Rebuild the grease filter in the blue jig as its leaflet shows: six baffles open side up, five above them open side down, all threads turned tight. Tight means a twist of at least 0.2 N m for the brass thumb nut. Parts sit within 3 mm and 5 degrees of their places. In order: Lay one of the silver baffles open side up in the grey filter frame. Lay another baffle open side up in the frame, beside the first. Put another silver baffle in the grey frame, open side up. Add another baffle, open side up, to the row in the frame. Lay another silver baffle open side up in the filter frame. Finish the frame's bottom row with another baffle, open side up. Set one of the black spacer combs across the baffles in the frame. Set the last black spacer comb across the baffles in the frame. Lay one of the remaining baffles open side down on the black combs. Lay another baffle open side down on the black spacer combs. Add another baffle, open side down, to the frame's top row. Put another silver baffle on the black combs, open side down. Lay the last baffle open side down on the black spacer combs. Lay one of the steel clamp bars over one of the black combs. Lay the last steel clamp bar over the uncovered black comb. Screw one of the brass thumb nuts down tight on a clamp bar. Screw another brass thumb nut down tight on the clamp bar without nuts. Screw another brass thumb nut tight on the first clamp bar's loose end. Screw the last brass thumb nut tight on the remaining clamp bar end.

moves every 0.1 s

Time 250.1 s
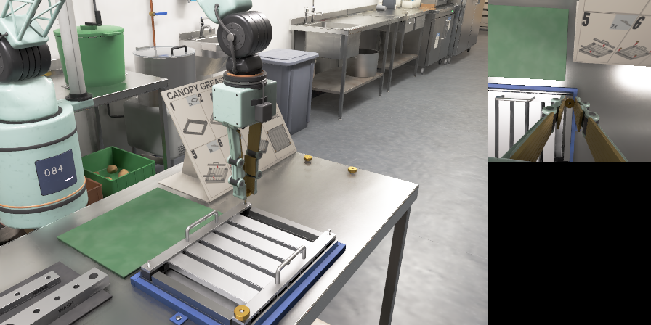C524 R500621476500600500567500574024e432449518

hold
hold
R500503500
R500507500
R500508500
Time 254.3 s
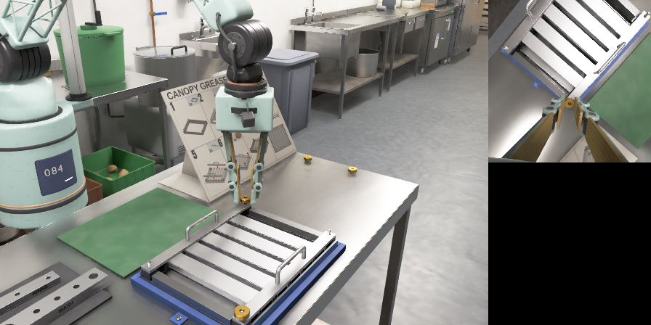C524 R500625476500600500401500515024e434452517

R500500500500541500500
R500500500500541499500
R500500500500541499500
R500500500500541500500
R500500500500541500500
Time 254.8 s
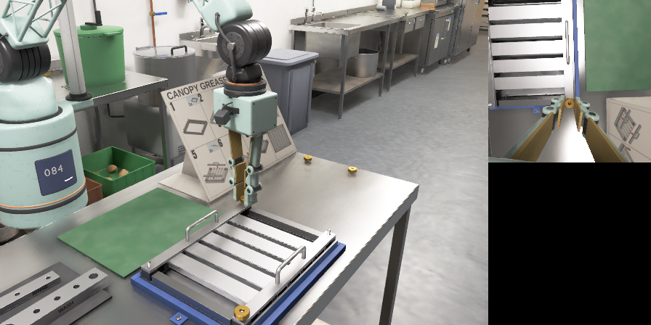C524 R500625476500600500438500579024e434452517

R500500500500541500500
R500500500501541499500
R501500500500541500500
R500500500500541500500
R501500500500541500500
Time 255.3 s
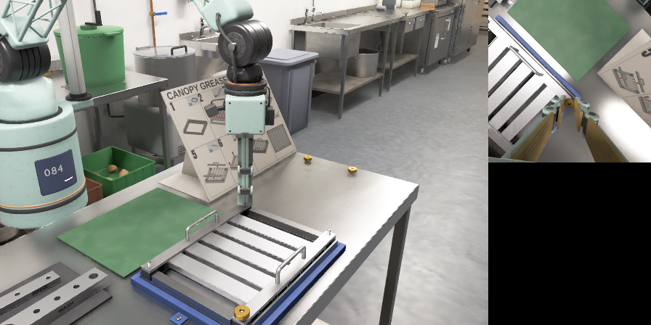C524 R500625476499600500509500600024e434452517

R500500500500531499500
R501500500500515499500
hold
R501499500500500500500
hold
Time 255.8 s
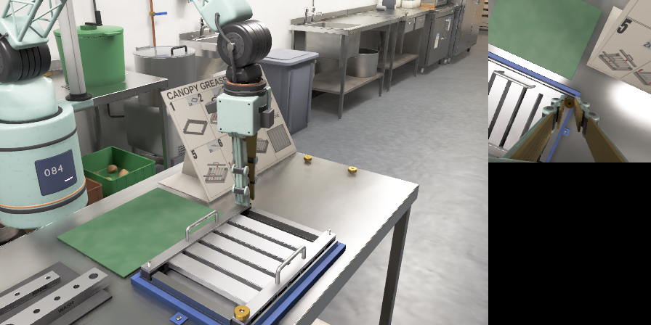C524 R500625476500600500536500593024e434452517

R500499500500500500510
R500500500500500500508
R500501500500498500500
R500502500500487500500
R500501500500471500500
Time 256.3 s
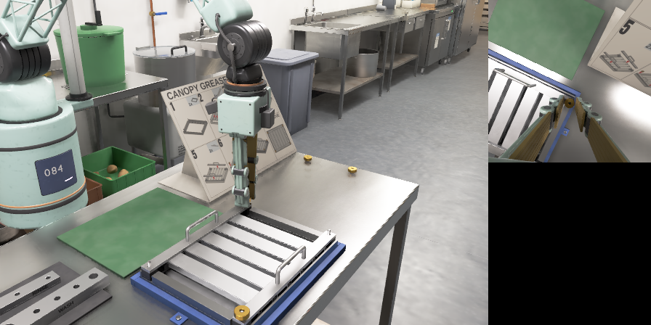C524 R500625476500600500530500595032e434452517

R500500500500461500500
R500500500500458500500
R500500500500457500500
R500500500500457500500
R500500500500457500500
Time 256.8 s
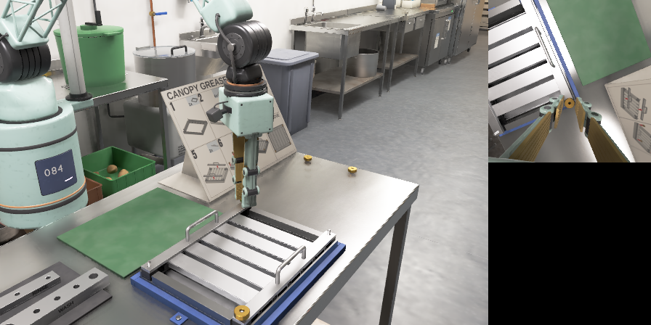C524 R500625476500600500456500590032e434452517

R500500500500458500500
R500500500500458500500
R500500500500457500500
R500500500500457500500
R500500500500458500500
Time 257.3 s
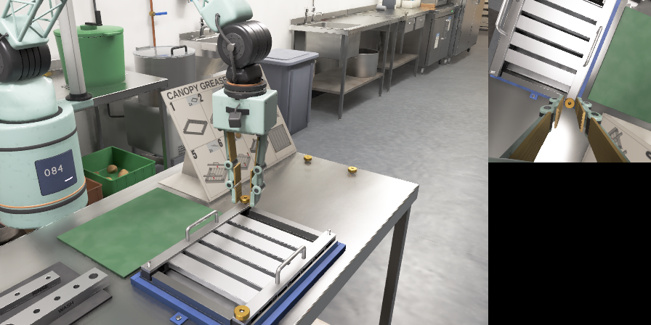C524 R500625476500600500406500533032e434452517

R500500500500458500500
R500500500500458500500
R500500500500457500500
R500500500500457500500
R500500500500458500500
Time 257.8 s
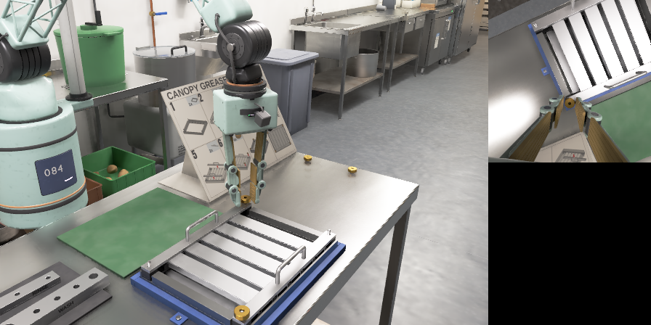C524 R500625476500600500410500457032e434452517

R500500500500458500500
R500500499500457500500
R500500499500457500500
R500500500500458500500
R500500501500458500500
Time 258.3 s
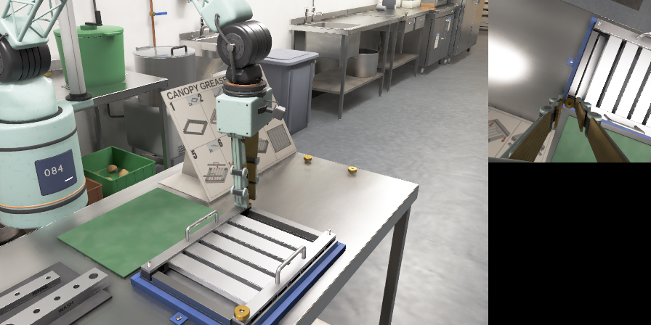C524 R500625476500600500465500406032e434452516

R500500500499457500500
R500500500499457500500
R500500500500458500500
R500500500500458500500
R500500500500457500500
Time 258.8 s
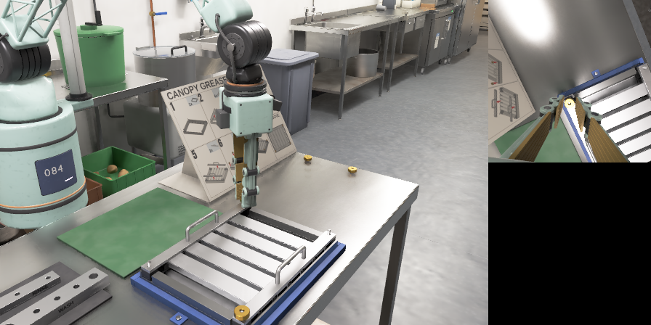C524 R500625476500600500541500409032e434452517

R500500500500457500500
R500500500500458500500
R500500500500458500500
R500500500500458500500
R500500500500457500500
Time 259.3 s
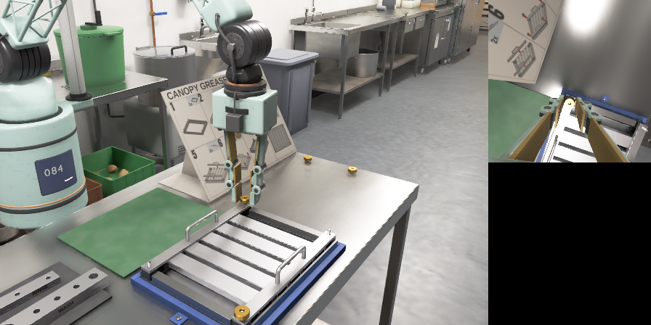C524 R500625476500600500593500464032e434452517

R500500500500457500500
R500500500500457500500
R500500500500458500500
R500500500500458500500
R500500500500459500500
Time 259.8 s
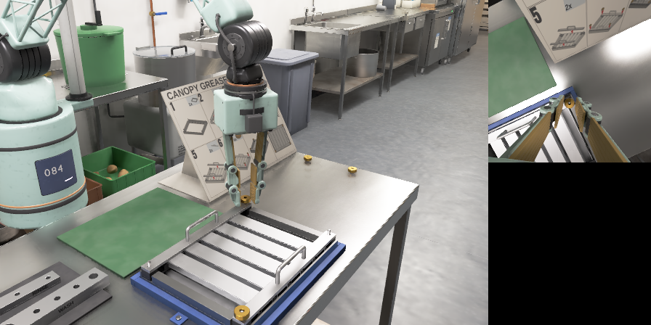C524 R500625476500600500592500540032e434452517

R500500500500471500500
hold
hold
hold
R500501500500501500484
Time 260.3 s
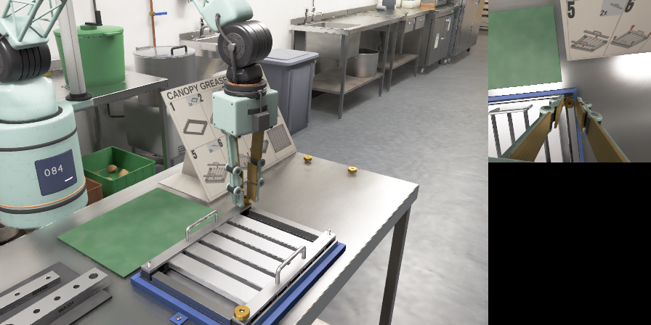C524 R500625476500600500578500562032e434452517

R500500500500505500500
R500500500500519500500
R500500500500534500500
R500500500500542500500
R500500500500543500500
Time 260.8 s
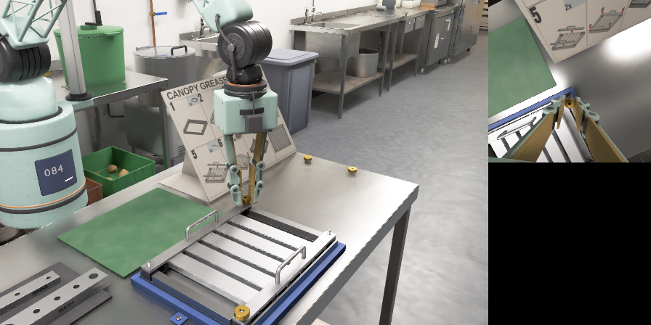C524 R500625476500600500597500525024e434452517

R500500500500543500500
R500500500500542500500
R500500500500542500490
R500500500500543500500
R500500500500543500500
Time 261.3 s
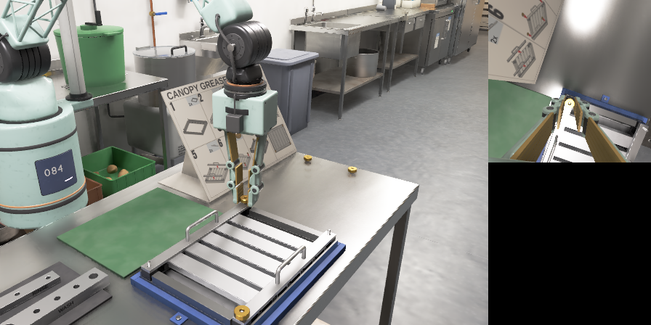C524 R500625476500600500587500450023e434452517

R500499500500543500500
R500499500500542500500
R500499500500542500500
R500499500500543500500
R500499500500543500500
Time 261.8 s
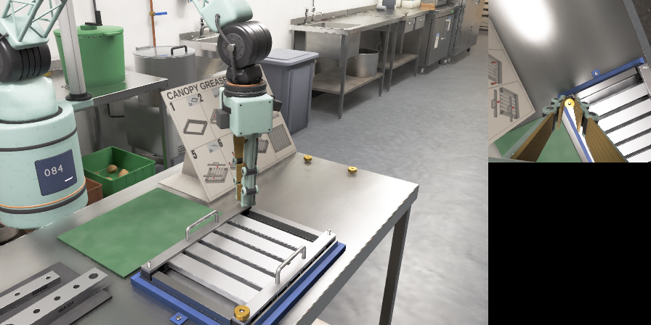C524 R500625476500600500526500403023e434452517

R500499500500542500500
R500499500500542500500
R500499500500543500500
R500499500500543500500
R500499500500543500500
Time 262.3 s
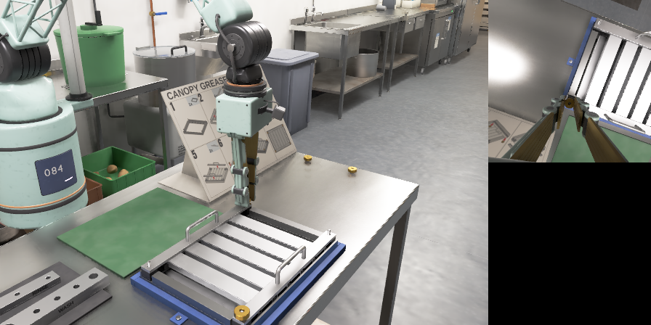C524 R500625476500600500451500413023e434452517

R500499500500542500500
R500499500500542500500
R500499500500543500500
R500499500500543500500
R500499500500543500500
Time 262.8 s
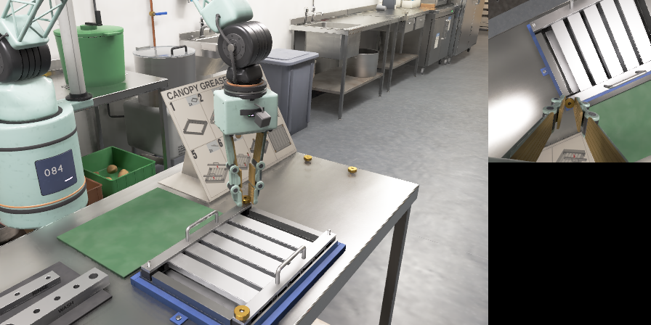C524 R500625476500600500404500473023e434452517

R500499500500542500500
R500499500500542500500
R500499500500543500500
R500499500500543500500
R500499500500542500500
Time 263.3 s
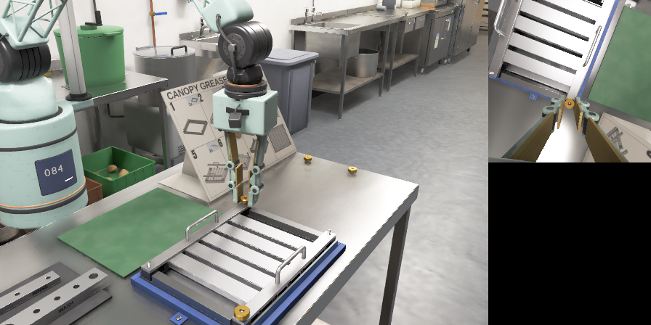C524 R500626476500600500412500548023e434452517

R500499500500542500500
R500499500500543500500
R500499500500543500500
R500499500500543500500
R500499500500543500500
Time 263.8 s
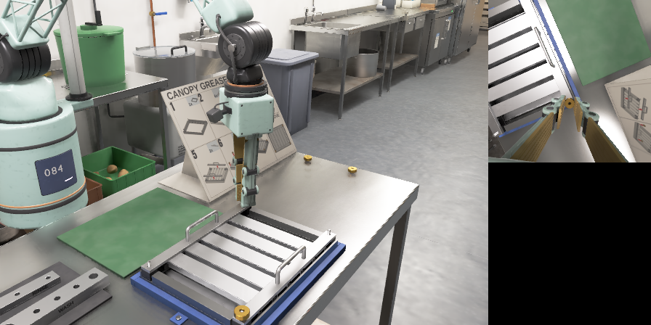C524 R500626476500600500472500596023e434452517

R500499500500542500500
R500499500500542500500
R500499500500537500500
R500499500500522500500
hold
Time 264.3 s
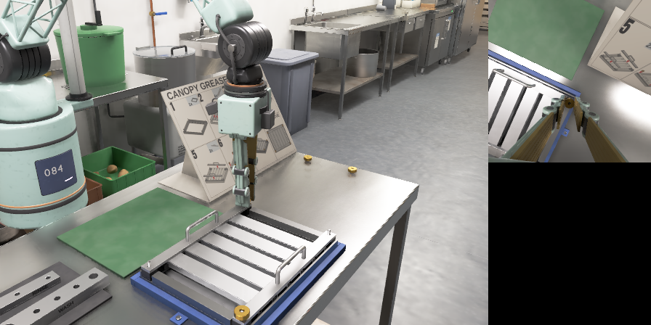C524 R500626476500600500536500593023e434452517

hold
R500499500500500500500
hold
R500499500500500500510
R500499500500499500508
R500499500500493500500
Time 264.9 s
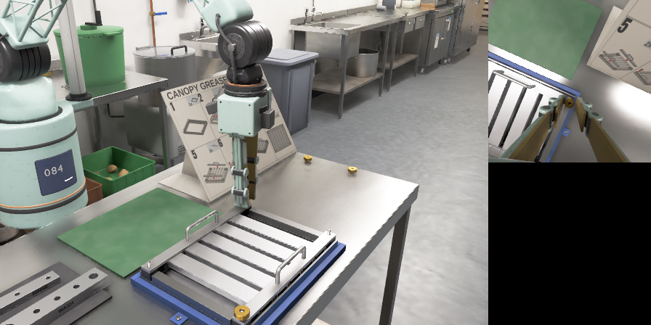C524 R500625476500600500535500594032e434452517

R500500500500478500500
R500500500500464500500
R500500500500458500500
R500500500500457500500
R500500500500457500500
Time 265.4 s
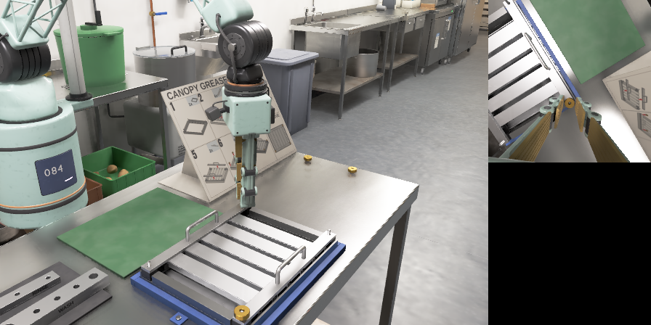C524 R500625476500600500470500595032e434452517

R500500500500457500500
R500500500500457500500
R500500500500457500500
R500500500500458500500
R500500500500458500500
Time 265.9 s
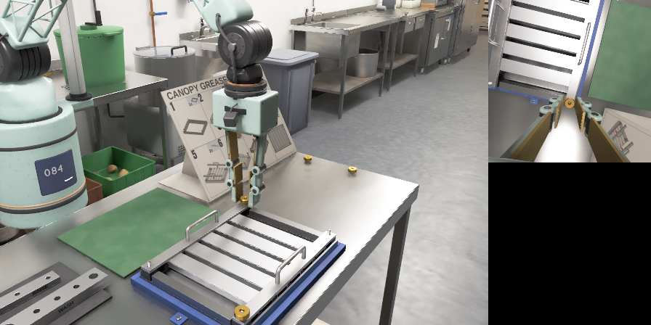C524 R500625476500600500411500546032e434452517

R500500500500458500500
R500500500500457500500
R500500500500457500500
R500500500500458500500
R500500500500458500500
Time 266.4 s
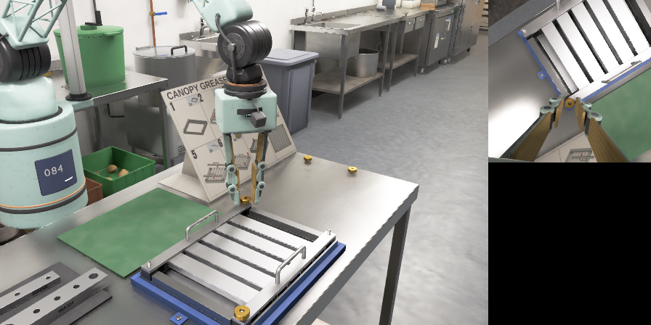C524 R500625476500600500404500471032e434452517

R500500500500457500500
R500500500500457500500
R500500500500458500500
R500500500500458500500
R500500500500457500500
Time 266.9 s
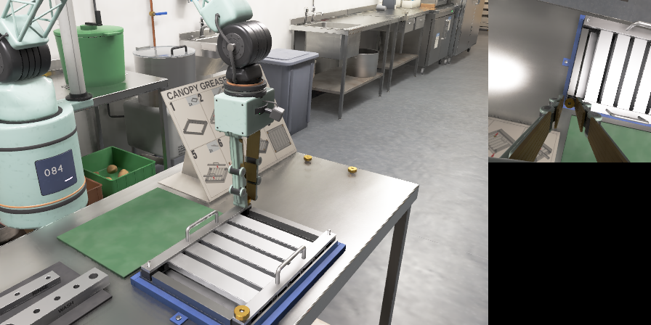C524 R500625476500600500453500412032e434452517

R500500500500457500500
R500500500500458500500
R500500500500458500500
R500500500500458500500
R500500500500457500500
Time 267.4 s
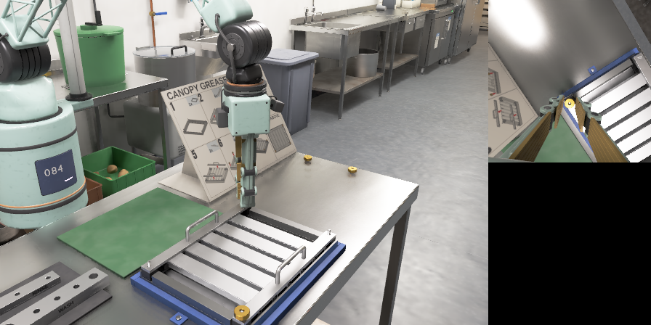C524 R500625476500600500528500404032e434452517

R500500500500457500500
R500500500500458500500
R500500500499458500500
R500500500499457500500
R500500500500457500500
